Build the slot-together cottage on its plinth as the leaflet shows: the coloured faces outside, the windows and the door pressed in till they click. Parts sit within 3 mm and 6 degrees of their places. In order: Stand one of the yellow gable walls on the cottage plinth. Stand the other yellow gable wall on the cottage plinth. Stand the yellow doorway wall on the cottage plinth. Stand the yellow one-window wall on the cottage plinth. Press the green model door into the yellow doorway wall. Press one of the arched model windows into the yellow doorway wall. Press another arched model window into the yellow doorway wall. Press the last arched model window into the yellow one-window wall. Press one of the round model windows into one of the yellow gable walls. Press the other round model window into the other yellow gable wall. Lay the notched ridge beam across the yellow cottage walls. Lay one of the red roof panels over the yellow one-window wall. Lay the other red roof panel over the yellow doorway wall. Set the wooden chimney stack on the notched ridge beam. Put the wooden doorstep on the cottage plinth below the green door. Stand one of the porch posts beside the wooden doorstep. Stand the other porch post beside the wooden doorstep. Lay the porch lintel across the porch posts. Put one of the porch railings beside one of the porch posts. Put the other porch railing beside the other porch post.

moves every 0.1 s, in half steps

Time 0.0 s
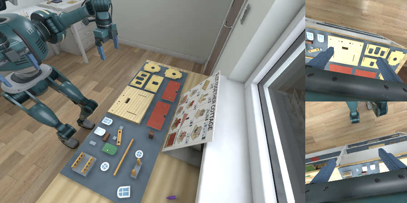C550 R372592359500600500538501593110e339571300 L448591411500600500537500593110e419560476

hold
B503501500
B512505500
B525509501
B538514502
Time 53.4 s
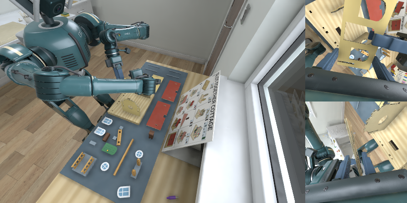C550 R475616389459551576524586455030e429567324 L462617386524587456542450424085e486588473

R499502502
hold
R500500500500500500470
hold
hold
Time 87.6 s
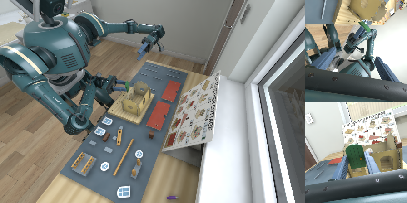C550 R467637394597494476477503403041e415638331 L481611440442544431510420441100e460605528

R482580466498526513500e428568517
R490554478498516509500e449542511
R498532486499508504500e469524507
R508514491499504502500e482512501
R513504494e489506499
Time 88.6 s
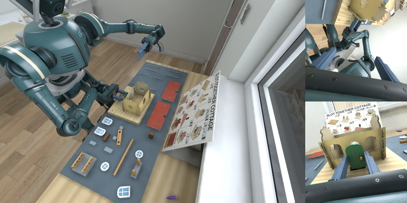C550 R467650388593500463463499407041e402649334 L481611440442544431510420441100e460605528

R518492499502498499500e492504500
R514496498e489504499
R509500495
R507500496
R506500498
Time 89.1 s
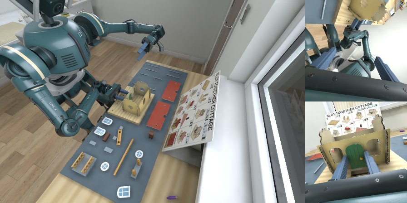C550 R470649387593500464464500407041e401650334 L481611440442544431510420441100e460605528

R504500499
R504500499
hold
R502500499
hold
hold
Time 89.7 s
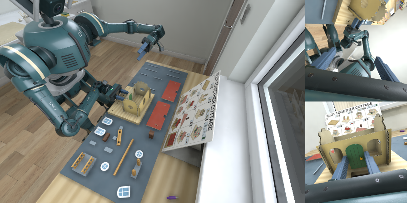C550 R471649387593500464464500407041e401650334 L481611440442544431510420441100e460605528

R500500500500500500514
R500500500500500500506
hold
hold
R496500501
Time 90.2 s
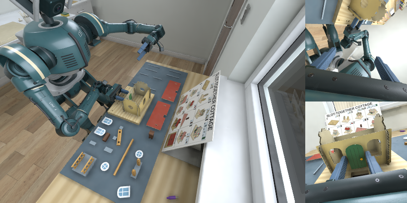C550 R471649387593500464464500407047e401650334 L481611440442544431510420441100e460605528

R490500503
R489500505500500500486
R493500504
hold
hold
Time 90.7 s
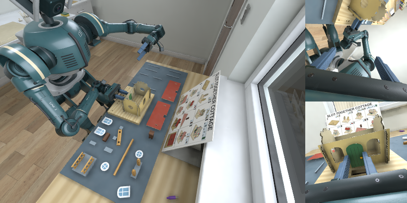C550 R469649387593500464464500407033e400650334 L481611440442544431510420441100e460605528

R502500499
R506500498
R507500496
R505500496
R506500498
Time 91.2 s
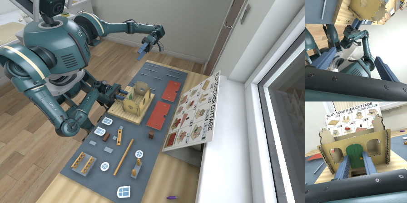C550 R470649387593500464464500407033e401650334 L481611440442544431510420441100e460605528

R508500498
hold
hold
hold
R496500501
R487498506500498500532
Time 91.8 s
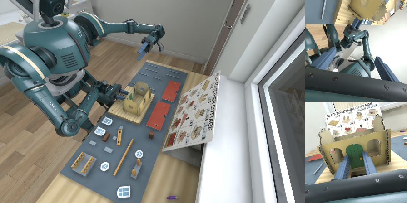C550 R471649387593500464464500407033e401650334 L481611440442544431510420441100e460605528

R483484513501496498500
R483468520501492496500e492506502
R493444527501484489500e493504498
R504424534502476485500
R518410543502464479500
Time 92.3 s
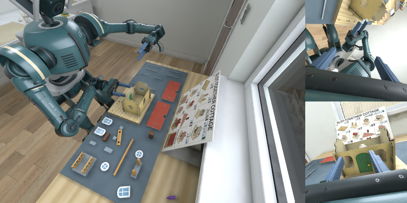C550 R468638393597494475475503403065e400650333 L481611440442544431510420441100e460605528

R528408552499454475500
R528416563497442474500
R521428573497434476500
R508446577492428479500e530426439
R493460577487426485500e527418440
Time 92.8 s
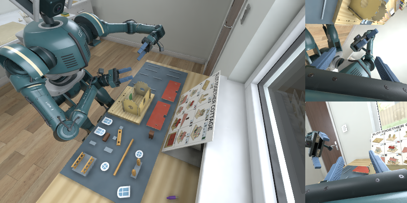C550 R474617410593473526527501404065e409636321 L481611440442544431510420441100e460605528

R479480573481426493500e519416443
R468498563475426499500
R460518549466430506500
R455534532458434514500
R451550510452440520500
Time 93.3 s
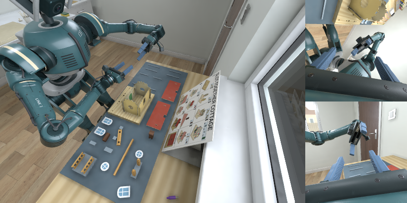C550 R465618424557489581579483441065e412615308 L481611440442544431510420441100e460605528

R451562487446448524500
R454570463441458527500
R459574443436466531500
R464572419434478531500e501348502
R469566401432486532500
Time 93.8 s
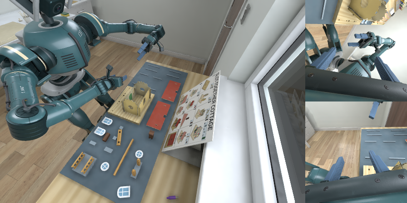C550 R453636413522545587598487483065e412582303 L481611440442544431510420441100e460605528

R476558386432496530500
R482548378433502528500
R486540371434508525500
R487532367436514523500e479420529
R487524367438518518500e475450514
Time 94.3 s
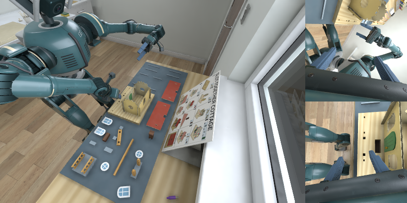C550 R448647381506589546599502483065e407553309 L481611440442544431510420441100e460605528

R487516368442522515500e476472503
R488508381448522513500e480484497
R490502399455520511500e486496494
R494502427467514507500e491506490
R496502451478510504500e495512489
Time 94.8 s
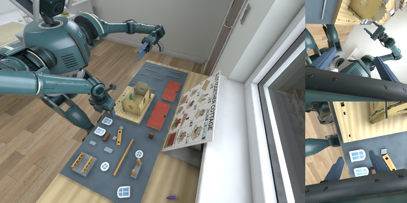C550 R444649353500600505594502466065e401550307 L481611440442544431510420441100e460605528

R499508475e499518488
R500514492496502501500e506520492
R500512500e507514496
hold
hold
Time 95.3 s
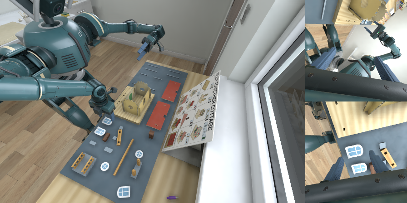C550 R444651350499600500593501463065e402553305 L481611440442544431510420441100e460605528

hold
R498518501499500498500e505518494
R495534504e509536487
R494544502e512548484
R496542501e510548485
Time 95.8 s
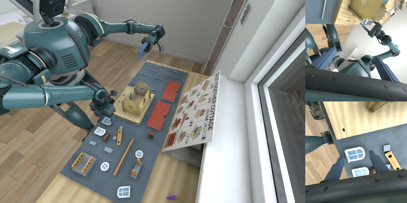C550 R443658350500600500593500463065e403559303 L481611440442544431510420441100e460605528

R498530501e507538488
R500516500e502526491
R502506499499500498500e498512494
Re499506498
hold
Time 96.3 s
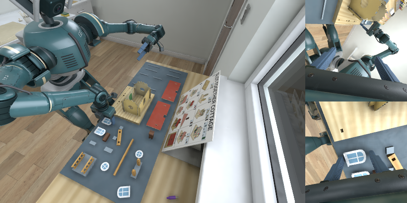C550 R443661351500600500593500463065e404565301 L481611440442544431510420441100e460605528

hold
R500500500500500500482
hold
hold
hold
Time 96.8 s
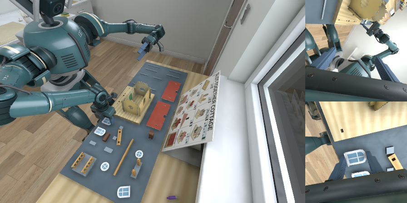C550 R443661351500600500593500463050e404565301 L481611440442544431510420441100e460605528

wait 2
R500494500
R500486500e492508494
R499474504502502499500e484516488
R500468515506506500500e481516485
R504466536515514500500e488520489
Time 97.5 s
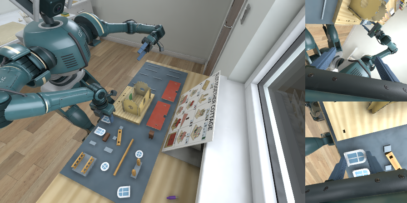C550 R443657352501600502592500462050e401567299 L481611440442544431510420441100e460605528

R508466562525522501500 L500500500
R512472592537534504500
R514480615547544505500
R514484627553550510500
R511480632558552514500e527534509
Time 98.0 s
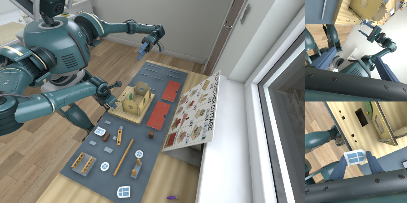C550 R446650377503594534575521437050e405573299 L481611440442544431510420441100e460605528

R510474630560552520500e528534511
R510468622559552525500
R510460614559550531500
R510454607559548533500
R512448599559546537500
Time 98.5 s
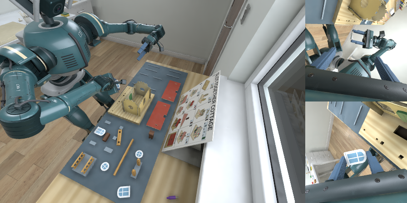C550 R449641408509566574533569435050e412582303 L481611440442544431510420441100e460605528

R511444590557544540500
R514442579558540542500
R516442570558538544500
R519444559559536545500
R521448550559534547500
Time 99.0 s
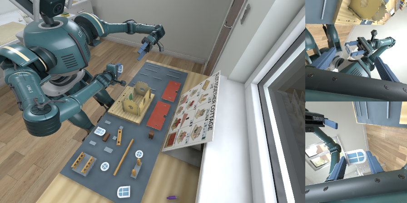C550 R453628427521531593487595471050e419590308 L481611440442544431510420441100e460605528

R522452541559532547500
R525456530559530547500
R527462521559528547500
R529466513561526547500
R528468504561524547500
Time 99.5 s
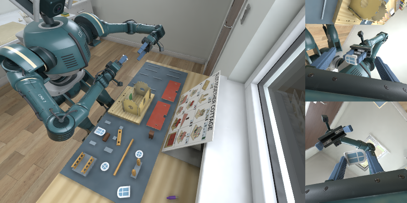C550 R459616436541494591447579530050e419614314 L481611440442544431510420441100e460605528

R530472496563522546500e464612540
R530478487565522546500
R530484481565522544500
R528492473566520541500e444598560
R529498469568520541500
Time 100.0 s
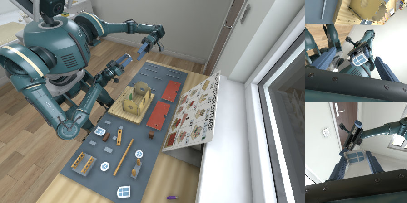C550 R467609433566469568435522573050e407642326 L481611440442544431510420441100e460605528

R526504461567522539500
R521510458567522537500e434568573
R518520453570522534500e433558571
R515526450572524533500e434550573
R508536448571526531500e434542575
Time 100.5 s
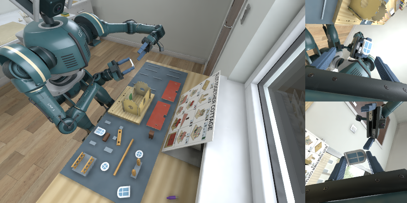C550 R473613421590465526457446573050e390659345 L481611440442544431510420441100e460605528

R502542448570526528500e441530569
R497554445570528526500e468516542
R491564446567530524500e498502515
R486580450564532519500e511498501
R482588453559530516500e512496499
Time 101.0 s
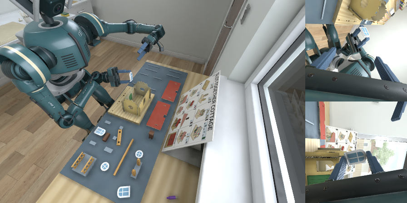C550 R472628407597483484489406531050e383663354 L481611440442544431510420441100e460605528

R483590461548526513500e511498495
R485582469539522512500e511496495
R490560478527516509500e504498499
R496536485516510506500
R505518490
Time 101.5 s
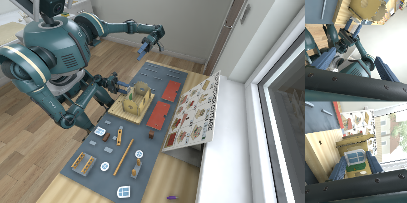C550 R468646400594499465500400501050e384662353 L481611440442544431510420441100e460605528

R513506494502502501500
R512500497
hold
hold
hold
R510494499500498500500
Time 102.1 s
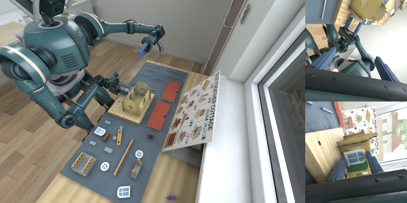C550 R470647399593500464501400500050e385662353 L481611440442544431510420441100e460605528

R521490500501496502500
R520492498
R515498496
R511500495
R508500498
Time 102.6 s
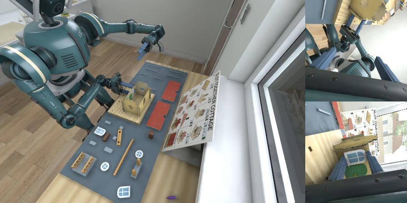C550 R475645398594501465501400500050e387662353 L481611440442544431510420441100e460605528

R506500498
R506500498
R505500496
R506500498
hold
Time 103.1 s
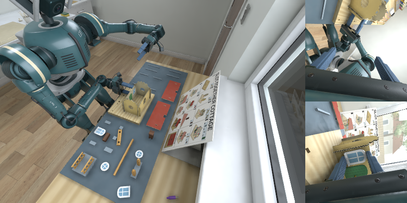C550 R476645398594502465502400500050e388662353 L481611440442544431510420441100e460605528

hold
hold
R501500498499500498514
R501500498499500498506
hold
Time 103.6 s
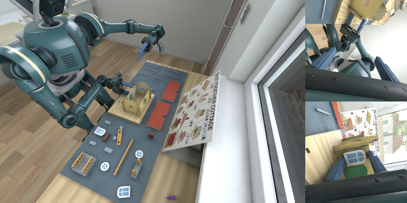C550 R476645398594501465501400500059e388662353 L481611440442544431510420441100e460605528

hold
R496500501
R487500504
R481496507
R483488507e499500498
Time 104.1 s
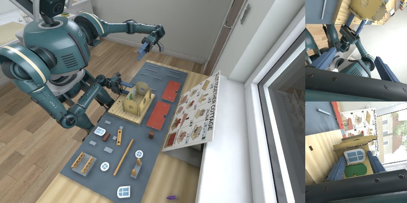C550 R474645398594501465501400500056e386662353 L481611440442544431510420441100e460605528

R493476504
R500464500
R505464496
R509474495
R512486497
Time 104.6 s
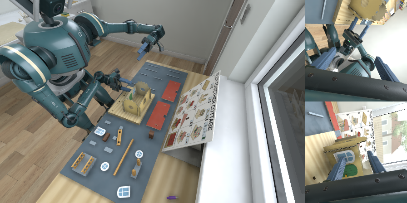C550 R473638398594501465501400500056e389661354 L481611440442544431510420441100e460605528

R512494497
R510500497
R508502498
R506500498
R507500496
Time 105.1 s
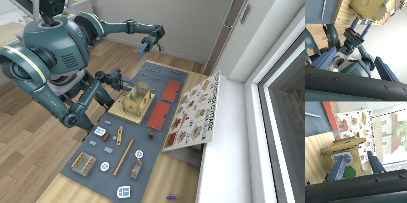C550 R476637398594501465501400500056e390661354 L481611440442544431510420441100e460605528

R507502496
hold
hold
hold
R494500502
R487498506500498500509
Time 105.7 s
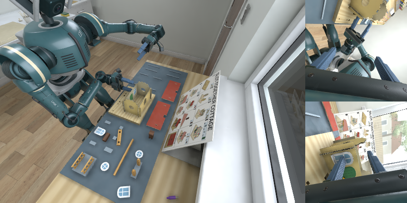C550 R476637398594501465501400500056e390661354 L481611440442544431510420441100e460605528

R481484512496496499500e502500499
R482468516491496498500e511498501
R493446519484492496500e523492502
R507428525476486495500e537486498
R527414528462480490500e554474485
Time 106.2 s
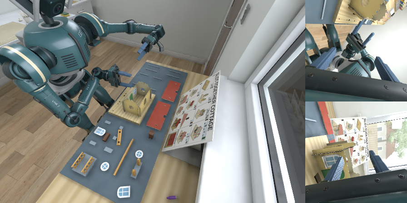C550 R474626402596495472499401512065e394660354 L481611440442544431510420441100e460605528

R542412532449476490500e568464470
R554420535438474489500e574452454
R556430536434472488500e573440442
R555442532430470487500e567430429
R554452528428470489500e561418422
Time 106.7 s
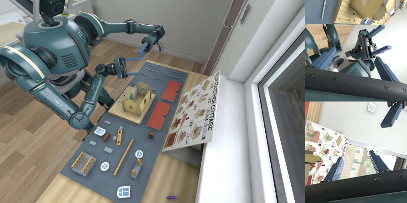C550 R485608410598479499483418555065e412646342 L481611440442544431510420441100e460605528

R552460522426470490500e554406420
R550466515426472490500e547390418
R549476503427474492500e538378416
R547482491426474494500e527364419
R546492478426474496500e511354424
